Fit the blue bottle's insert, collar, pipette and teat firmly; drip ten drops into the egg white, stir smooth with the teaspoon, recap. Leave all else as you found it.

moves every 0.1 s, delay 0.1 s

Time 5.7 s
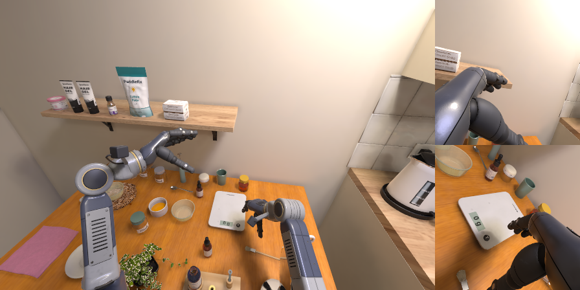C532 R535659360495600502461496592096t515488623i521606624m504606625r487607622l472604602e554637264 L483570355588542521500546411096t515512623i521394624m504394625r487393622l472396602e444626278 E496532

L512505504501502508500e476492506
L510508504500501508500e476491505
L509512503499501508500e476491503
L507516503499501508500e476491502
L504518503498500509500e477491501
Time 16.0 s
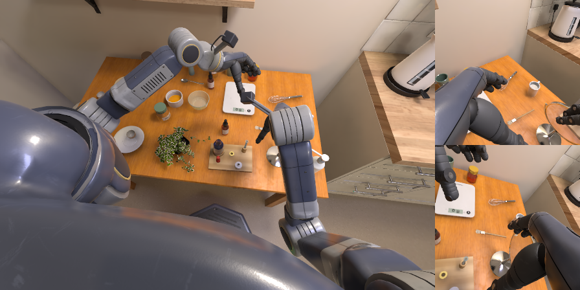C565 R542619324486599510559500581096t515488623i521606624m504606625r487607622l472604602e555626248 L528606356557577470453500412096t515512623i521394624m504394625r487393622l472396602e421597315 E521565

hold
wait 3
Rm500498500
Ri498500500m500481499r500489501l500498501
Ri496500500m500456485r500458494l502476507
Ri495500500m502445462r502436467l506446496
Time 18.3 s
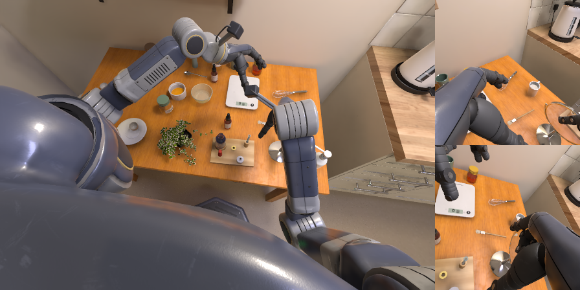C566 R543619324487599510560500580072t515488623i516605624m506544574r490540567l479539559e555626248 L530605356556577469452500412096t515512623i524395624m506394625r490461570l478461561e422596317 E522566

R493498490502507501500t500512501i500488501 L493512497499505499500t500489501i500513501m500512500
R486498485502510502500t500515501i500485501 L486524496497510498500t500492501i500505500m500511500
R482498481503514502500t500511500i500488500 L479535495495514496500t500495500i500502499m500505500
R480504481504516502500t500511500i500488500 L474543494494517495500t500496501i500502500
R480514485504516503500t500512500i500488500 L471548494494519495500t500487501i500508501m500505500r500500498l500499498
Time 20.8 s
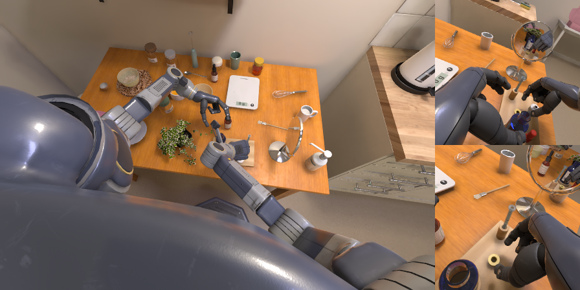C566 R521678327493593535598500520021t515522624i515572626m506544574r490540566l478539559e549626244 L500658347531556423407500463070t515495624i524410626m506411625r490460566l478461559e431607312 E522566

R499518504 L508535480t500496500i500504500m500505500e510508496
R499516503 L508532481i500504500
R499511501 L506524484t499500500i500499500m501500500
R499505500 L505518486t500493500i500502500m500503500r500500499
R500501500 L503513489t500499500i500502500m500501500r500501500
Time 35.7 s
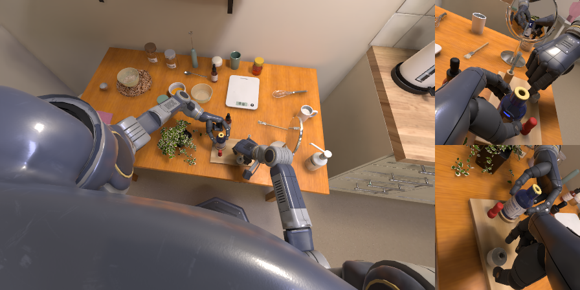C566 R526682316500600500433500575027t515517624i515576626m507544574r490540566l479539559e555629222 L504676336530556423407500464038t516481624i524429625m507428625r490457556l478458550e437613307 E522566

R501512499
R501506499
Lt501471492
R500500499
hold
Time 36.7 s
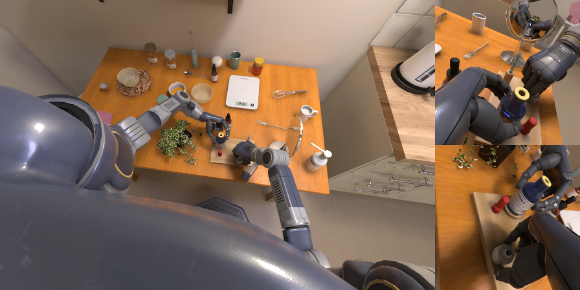C566 R526687316501600500434501575021t515521624i515570626m507544574r490540566l479539559e555629223 L504676336530556423407500464038t515481624i524429625m507428625r490457556l478458550e437613307 E522566

Ri500494500
Rt500499500i500501500
Rt500508498i501493498m500500499r500500499l500500499
Rt501516496i502486495m500500497r500500497l500500497
Rt502521495i503481494
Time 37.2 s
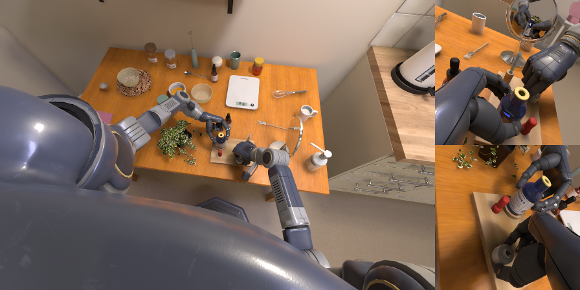C566 R526687316501600500434501575016t515524624i515566625m507544573r490540565l479539558e555629223 L504676336530556423407500464038t515481624i524429625m507428625r490457556l478458551e437613307 E522566

Rm500500497r500500497
Rt501520495i503481494m500500497r500500497l501501498
R500498499i503480494m500500497l501501498
R500491499m500500497r500500497l501501498
R500484499t502520495m500500497l500500498
R499477500500499500500m500500497r500501497l500500498
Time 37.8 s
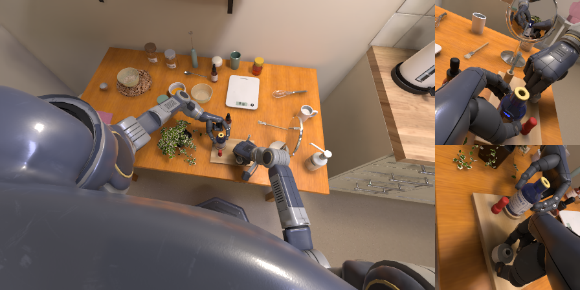C566 R526685316501600499433501575015t515525624i515566625m507544568r490540560l479540555e555629223 L504676336530556423407500464038t515481624i524429625m507428625r490457556l478458550e437613307 E522566

R497471502500496501500
R491463508500487501500t502520494m500500497r500501498l500501498
R485458513500478500500
R480457517500473500500
R478460518500471500500m500501499r500501499l500501499
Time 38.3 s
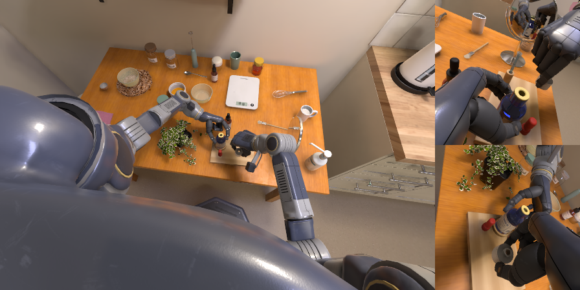C566 R521665321500600500417500556015t515525624i515566625m507544564r490541557l478541552e557628238 L504676336530556423407500464038t515481624i524429625m507428625r490457556l478458550e437613307 E522566

R479469519500471500500
R479479518499471500500
R479490517499471501500
R480498517500472501500
R483504515500476500500
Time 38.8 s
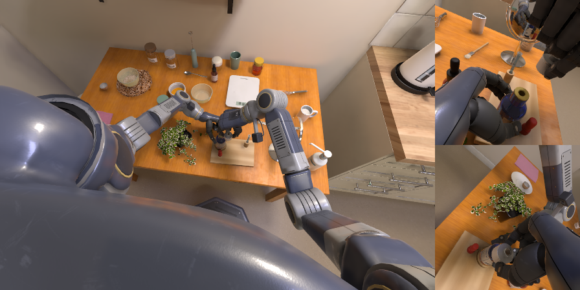C566 R510654330501600499400501509015t515525624i515566625m507545563r490542556l478542551e559620261 L504676336530556423407500464038t515481624i524429625m507428625r490457556l478458551e437613307 E522566

R487507511500482500500
R493511505501490501500
R498513500501496501500
R501509498
R501503499
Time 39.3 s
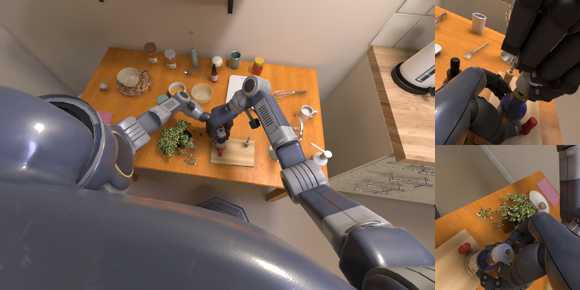C566 R504658336500600500402500480015t515525624i515566625m507545563r490542556l478542551e555612273 L505676336530556423407500464038t515481624i524429625m507428625r490457556l478458550e437613307 E522566

hold
hold
R501504499
R501509499
R501510499
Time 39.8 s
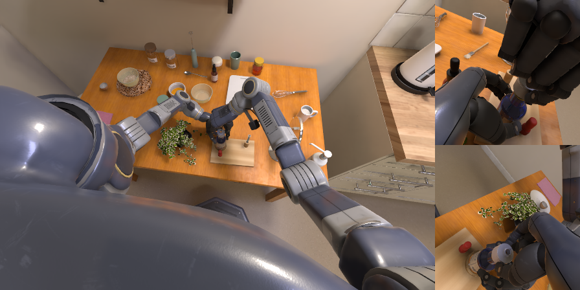C566 R504660336500600500402500480015t515525624i515566625m507545563r490542556l478542551e555612274 L505676336530556423407500464038t515481624i524429625m507428625r490457556l478458550e437613307 E522566

R501509499
R501505499
hold
hold
R501500499
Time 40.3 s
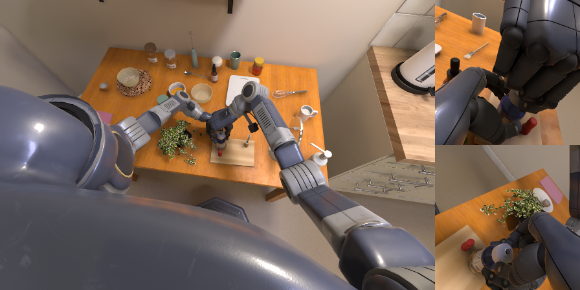C566 R504664336500600500402500480015t515526624i515566625m507545563r490542556l478542551e555612273 L505676336530556423407500464038t515481624i524429625m507428625r490457556l478458550e437613307 E522566

hold
R501499499500506500500
R501499499500516500500
R501500499500527500500t503519495r499501499
R501500498500537500500
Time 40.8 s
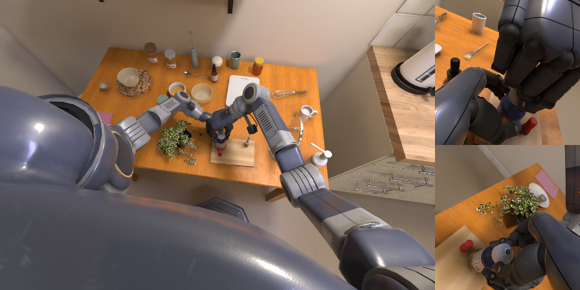C566 R504664336500600500400500491015t515526624i515566625m507545563r490542556l478542551e556614270 L505676336530556423407500464038t515481624i524429625m507428625r490457556l478458550e437613307 E522566

R502500498501543500500
R502500498501544500500
R501500498500545500500
R501500499500545500500
R501500498500545500500
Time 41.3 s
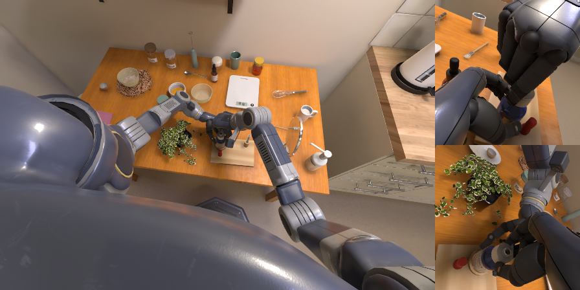C566 R505664336500600500424500565015t516525624i515566625m507545563r490543556l478542551e555625251 L504676336530556423407500464038t515481624i524429625m507428625r490457556l478458550e437613307 E522566

R501500498500545500500
R500500498500545500500
R500500498500545500500
R500500498500545500500 Lt503470492m499515495
R500500498500545499500
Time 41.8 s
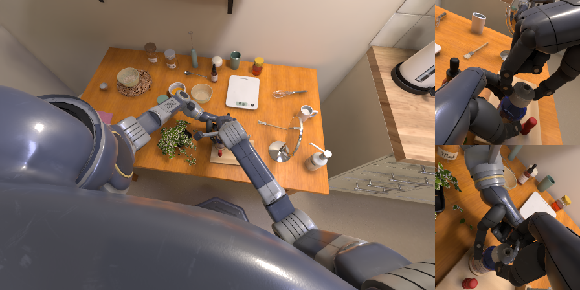C566 R505664336499600500499500600015t516525624i515566625m507545563r490543556l478542551e550626245 L504676336530556423407500464038t515481624i524429625m507428625r490457556l478458550e437613307 E522566

R500500498500540499500
R500500498500532499500
R500500498499521500500
R500499498499510500500
hold
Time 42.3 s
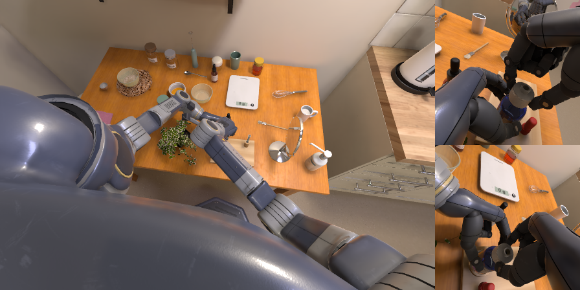C566 R505665335499600501560500580015t516525624i515566625m507545563r490543556l478542551e541622254 L505676336530556423407500464038t515481624i524429625m506428625r490457556l478458550e437613307 E522566

hold
Rt502515496i502485495
Rt501505499i501495499
Rt500499500i500501500
Rt500498500i500502500
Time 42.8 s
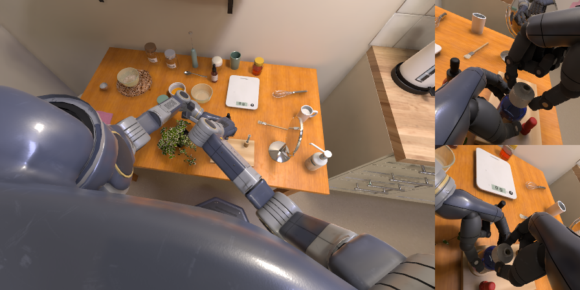C566 R505664335500600500562500578016t516525624i515566625m507545563r490543556l478542551e541622254 L505676336530556423407500464038t515481624i524429625m506428625r490457556l478458550e437613307 E522566

Rt500497500i500503500
Rt500496500i500503500
Rt500495500i500506500m500499505r500498504l501498503
Rm500498507r500499503l500499503
Rm500498508r500498507l500499504
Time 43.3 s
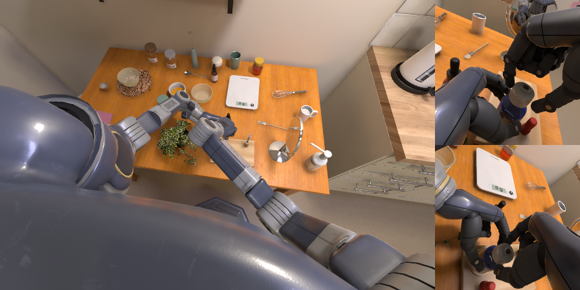C566 R505664335500600500562500578023t515520624i515572625m507544564r490542556l478542551e541622254 L505676336530556423407500464038t515481624i524429625m506428625r490457556l478458550e437613307 E522566

Rm499500506r500499504l500499502
R501500499500498500500m499501504l501497504
R501500499500489500500r500500502l501498503
R501500499500479500500r500500502l501499503
R501499499500468500500m500500501r500500502
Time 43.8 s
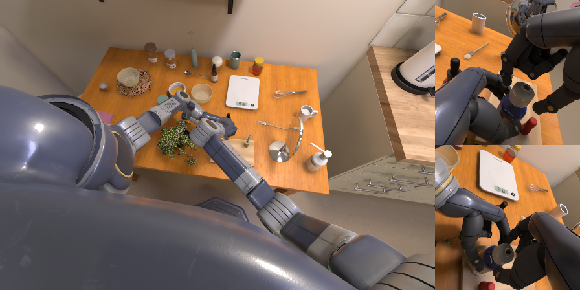C566 R505665335500600500556500583026t515518624i515575625m506544573r490540563l478538557e542623253 L505676336530556423407500464038t515481624i524429625m506428625r490457556l478458550e437613307 E522566

R501499499500459500500r500500502
R501499500500456501500r500500502l500501501
R500499500500455501500
R500499500501455500500
R500499500501456500500
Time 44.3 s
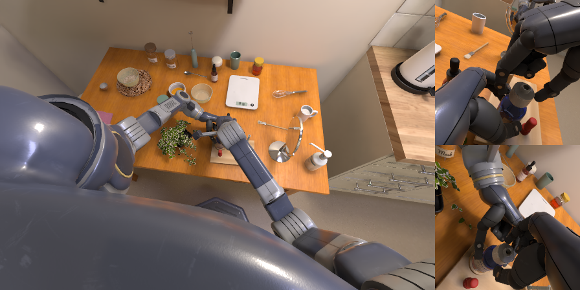C566 R505665335500600499485501599026t515518624i515575625m506543574r490540566l478539559e551626245 L504676336530556423407500464038t515481624i523429625m506428625r490457556l478458550e437613307 E522566

R500500500500456501500
R500500500500455501500
R500499500500455501500
R500499500500455501500
R499499499499455500500
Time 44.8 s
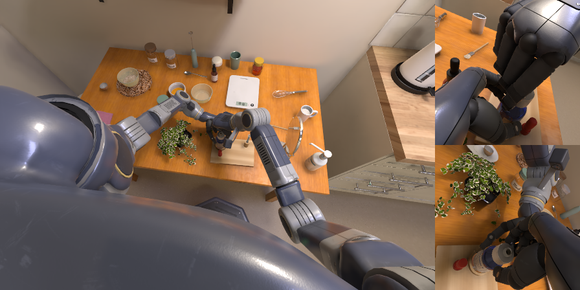C566 R505665336500600500416500554026t515518624i515575625m506543574r490540566l478539559e556624253 L504676336530556423407500464038t515481624i523429625m506428625r490457556l478458550e437613307 E522566

R499499499499456500500
R499498499500463501500
R500498498500473501500
R501499498500486500500
hold
